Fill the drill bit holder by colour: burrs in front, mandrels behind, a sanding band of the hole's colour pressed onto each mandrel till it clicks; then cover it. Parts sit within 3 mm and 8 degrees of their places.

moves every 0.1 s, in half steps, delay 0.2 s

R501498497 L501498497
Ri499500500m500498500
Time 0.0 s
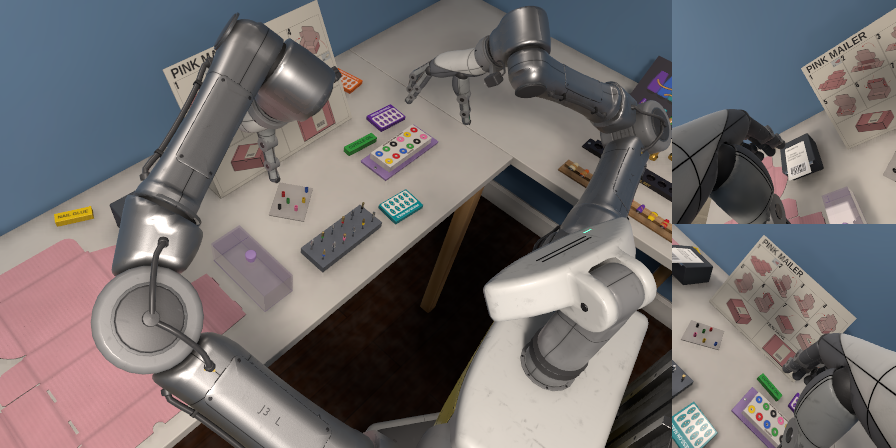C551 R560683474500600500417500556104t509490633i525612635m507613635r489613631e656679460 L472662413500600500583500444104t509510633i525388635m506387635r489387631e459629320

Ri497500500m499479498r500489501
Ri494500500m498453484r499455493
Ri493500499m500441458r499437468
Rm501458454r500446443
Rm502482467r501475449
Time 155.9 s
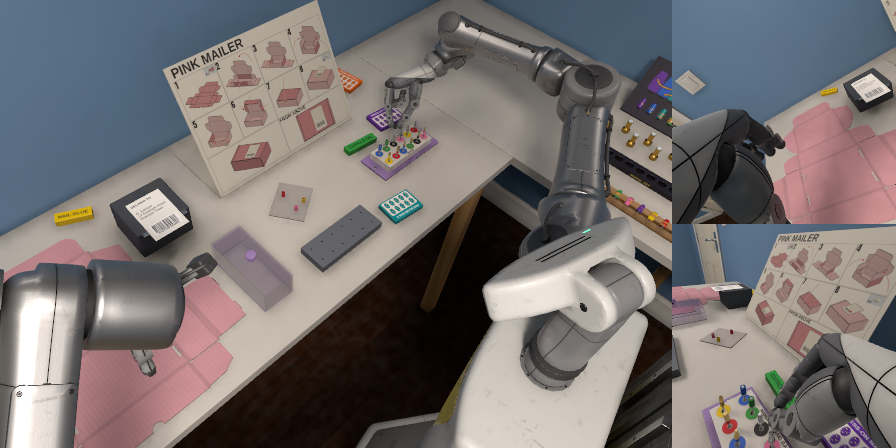C551 R548726512488584447401494513000t517541634i518560636m507549567r489547560e631668471 L441661333500600500583500444104t509510633i525388635m506387635r489387631e458642237

hold
R500498496
R499496494
hold
hold
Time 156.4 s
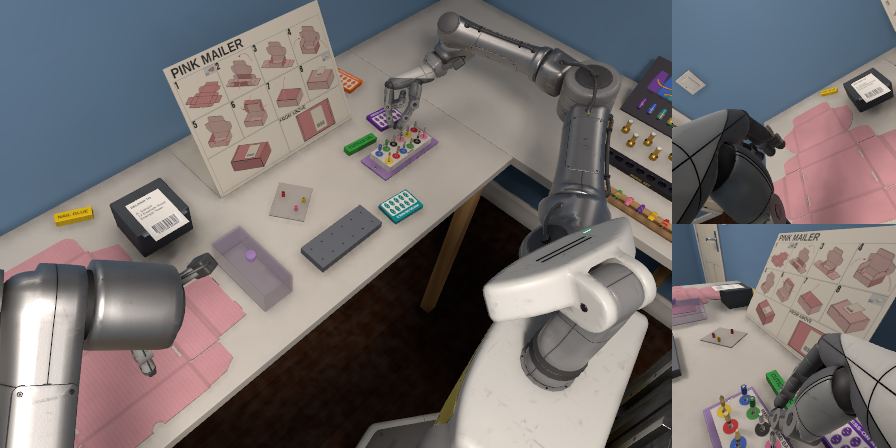C551 R548726511488584447401494512000t517541634i518560636m507549567r489547560e631668471 L441661333500600500583500444104t509510633i525388635m506387635r489387631e458642237

R499498498
hold
R502498495
R503500488
R503502483
R502504486
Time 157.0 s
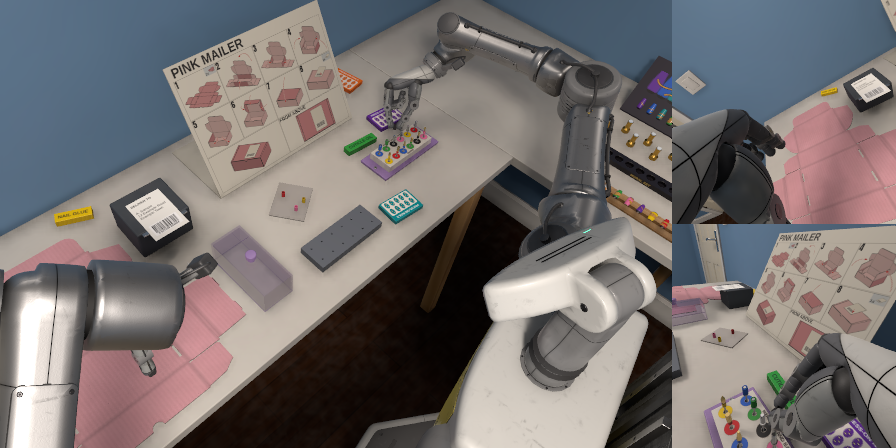C551 R548727510488584447401494512000t517541634i518560636m507549567r489547560e632668471 L441661333500600500583500444104t509510633i525388635m506387635r489387631e458642237

R500504491
R499504494
Rt503509497
R501498493t503509497
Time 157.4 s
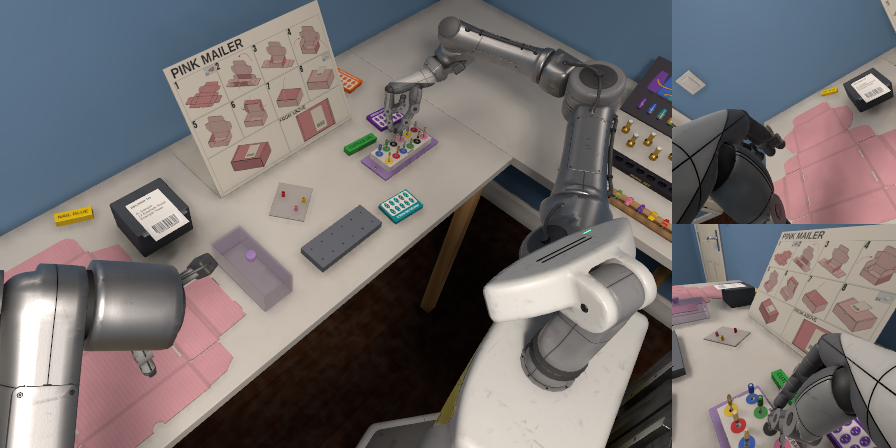C551 R548728509488584447401494512000t517541634i518560636m507549567r489547560e633667471 L441661333500600500583500444104t509510633i525388635m506387635r489387631e458642237

Rt503509498
R501498493t503508498
R499500494t503508498
Rt503509497
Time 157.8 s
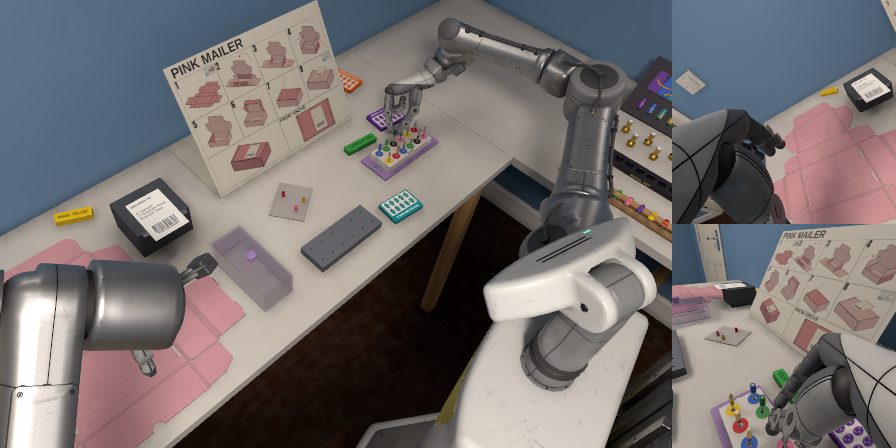C551 R548728508488584447401494512000t517541634i518560636m507549567r489547560e633667470 L441661333500600500583500444104t509510633i525388635m506387635r489387631e458642237

R500498496508500499500t503509497
R501494493523500498500t503509497
R501492488536500497500t503508497
R501492487542500496500t503508497
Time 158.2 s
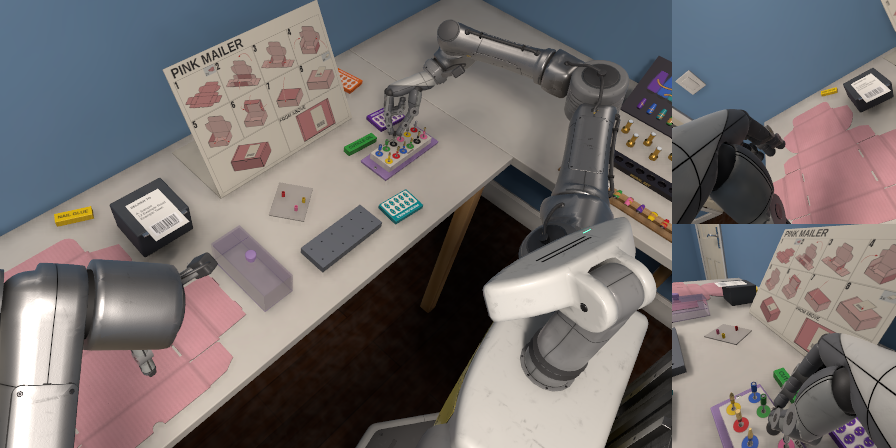C551 R548728507489587452401494512000t517541634i518560636m507549567r489547560e635665469 L441662333500600500583500444104t509510633i525388635m506387635r489387631e458642237

R501494487542500496500t504508498
R501496487540500497500t504509498
R501498487540500497500t504509498
R501498487540500497500t504509497
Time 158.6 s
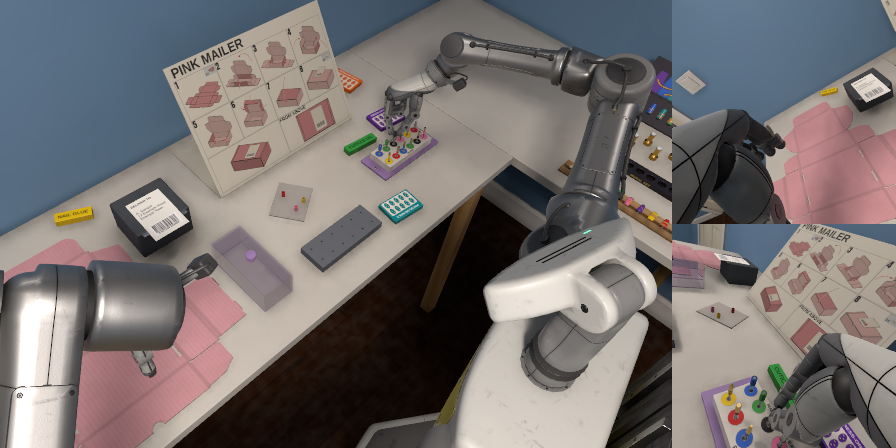C551 R548728506492597479401494510000t517541634i518560636m507549567r489547560e642657464 L441661333500600500583500444104t509510633i525388635m506387635r489387631e458642237

R500496489532500499500t504509497
R501498493517500499500t504508497
R501500497t504508498
Rt504508498
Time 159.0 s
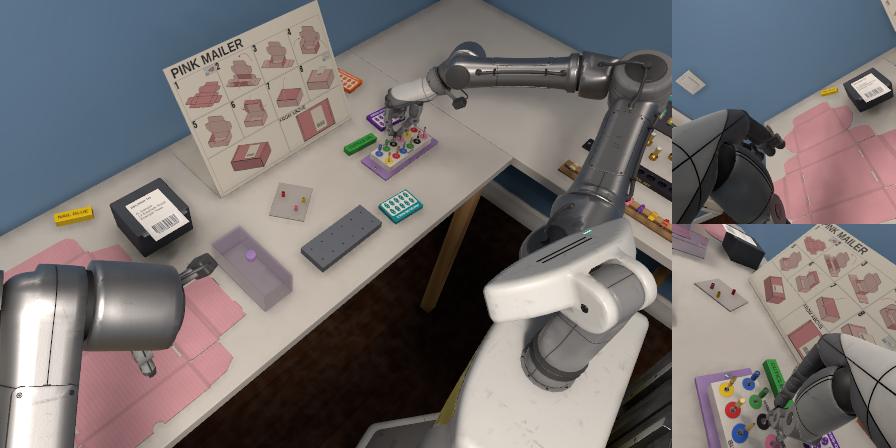C551 R548728505494600501401494509000t517541634i518560636m507549567r489547560e647653461 L441661333500600500583500444104t509510633i525388635m506387635r489387631e458642238

Rt504508498
Rt504509497
R501496497t504509497
R503496497t504509497
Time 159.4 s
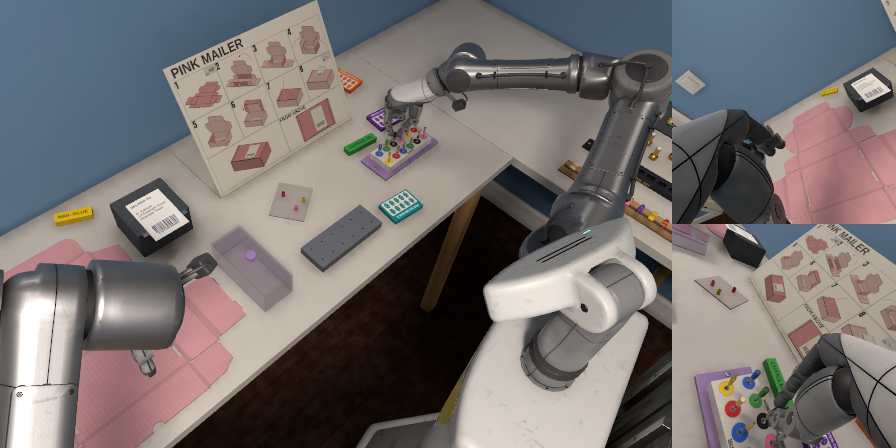C551 R548728506494600501401494509000t517541634i518560636m507549567r489547560e647653461 L441662333500600500583500444104t509510633i525388635m506387635r489387631e458642238

Rt504508498
Rt504508498
Rt504508498
Rt504509497
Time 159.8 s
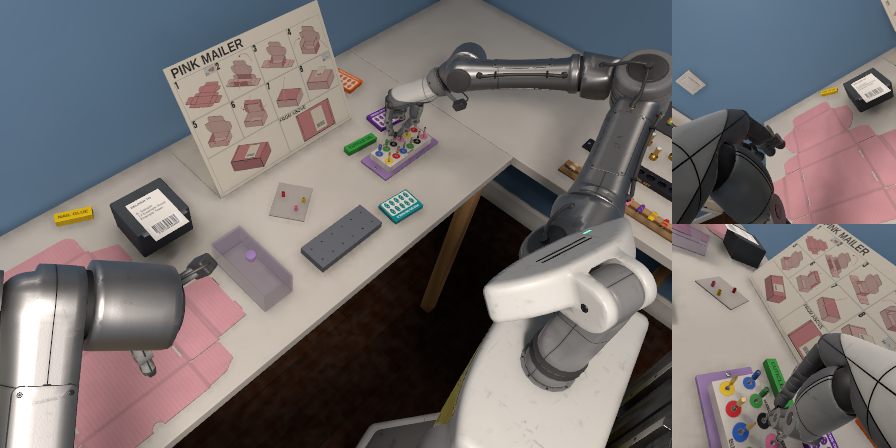C551 R548728505494600501401494509000t517541634i518560636m507549567r489547560e647653461 L441661333500600500583500444104t509510633i525388635m506387635r489387631e458642237

Rt505512496i501488496m500500501r500500501
R500500500t506522491i504478490m500499502r500499502
R500504500t507533484i506467482
R502506499i507467482r500499500
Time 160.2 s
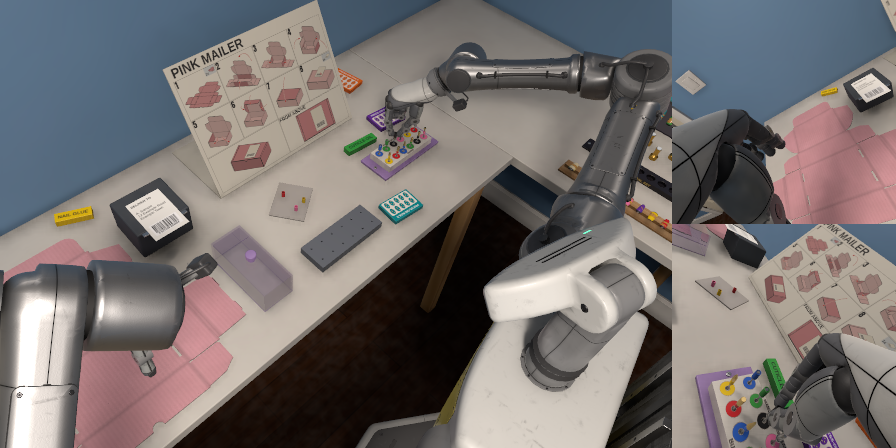C551 R548728505494600501401494509000t517542634i517560636m507548568r489547561e647653461 L441661333500600500583500444104t509510633i525388635m506387635r489387631e458642237

R501508497m500501499r500500499
R501508497r500501499
R501510497
R502510499
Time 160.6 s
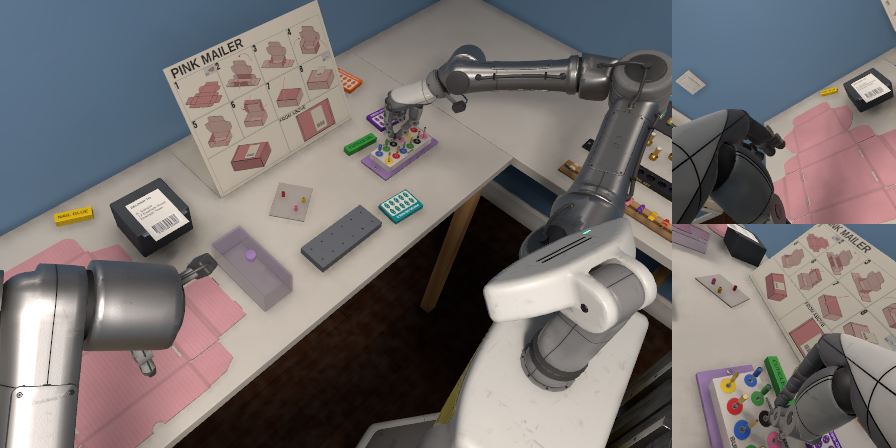C551 R548730506494600501401494509000t517542634i517560635m507549568r489546561e646654461 L441661333500600500583500444104t509510633i525388635m506387635r489387631e458642237

R501514497
R502516499
R502518499t505524490i505474488
R502514499t502508498i502491497
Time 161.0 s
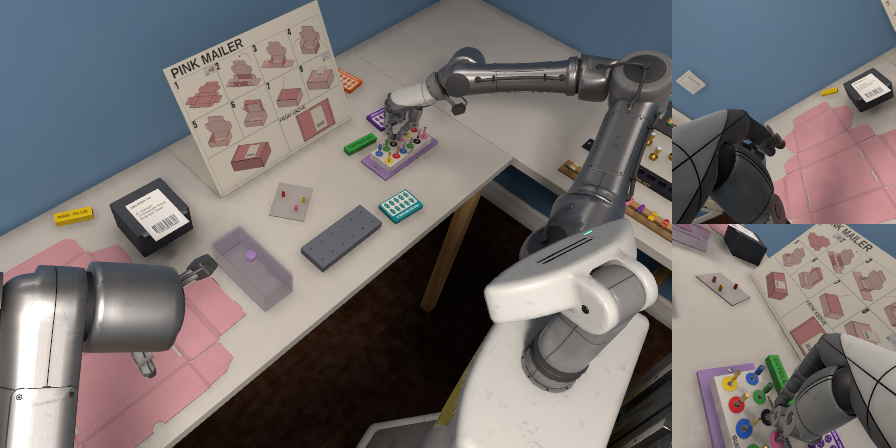C551 R548731506493600501401493509000t517543633i517560635m507549568r489547561e646654461 L441661333500600500583500444104t509510633i525388635m506387635r489387631e458642237

R502508499t500499500i500501500
R502498499t500499500
Ri499501500
R501496497t500499500
